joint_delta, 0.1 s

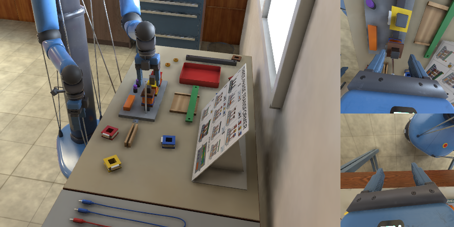R joints 20 -17 110 0 -92 -59, 315 -301 797, 0 0 -100, -63 78 0, 75. L joints -35 17 97 -4 -110 -27, 464 -34 931, 8 2 -100, 86 50 8, 64. Torso joints 737. Base. Camera 1268 -906 1672, -49 63 -61, 77 64 4

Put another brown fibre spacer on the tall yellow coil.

R499500500500500501500 L540493523503487460500 B500500500
